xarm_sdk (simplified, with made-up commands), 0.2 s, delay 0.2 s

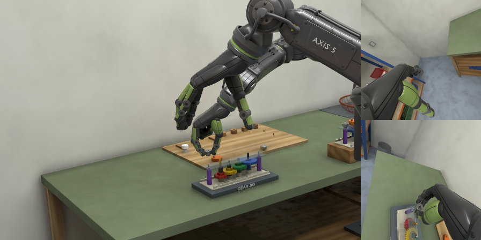R 513 -76 976, -1 0 -100, 97 24 -1, 14, tips 15 32 124, 23 62 125, 6 60 126, -10 43 56, -22 42 51. L 313 476 1223, 0 0 -100, -100 0 0, 96, tips 15 12 123, 21 -106 124, 4 -106 125, -13 -107 122, -28 -104 102. Base. Camera 6 1472 1517, 34 -90 -26, -94 -34 -6
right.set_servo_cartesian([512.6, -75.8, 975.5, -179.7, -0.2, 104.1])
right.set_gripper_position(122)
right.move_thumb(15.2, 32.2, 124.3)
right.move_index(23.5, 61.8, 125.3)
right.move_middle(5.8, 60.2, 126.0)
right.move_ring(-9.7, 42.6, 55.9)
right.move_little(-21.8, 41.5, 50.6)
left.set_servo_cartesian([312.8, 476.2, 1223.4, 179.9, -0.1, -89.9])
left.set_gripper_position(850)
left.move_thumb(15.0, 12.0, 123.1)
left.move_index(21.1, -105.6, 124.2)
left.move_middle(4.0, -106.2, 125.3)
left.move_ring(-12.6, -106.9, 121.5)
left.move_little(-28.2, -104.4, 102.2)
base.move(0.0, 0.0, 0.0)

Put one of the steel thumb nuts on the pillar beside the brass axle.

right.set_servo_cartesian([512.4, -76.9, 972.5, -179.9, -0.4, 104.2])
right.set_gripper_position(0)
right.move_thumb(15.3, 41.9, 121.6)
right.move_index(23.0, 56.9, 123.6)
right.move_middle(6.3, 54.2, 123.3)
right.move_ring(-9.9, 42.1, 56.5)
right.move_little(-21.5, 41.6, 50.5)
left.set_servo_cartesian([312.6, 475.3, 1223.9, 180.0, 0.0, -90.0])
base.move(0.0, -0.1, 0.0)
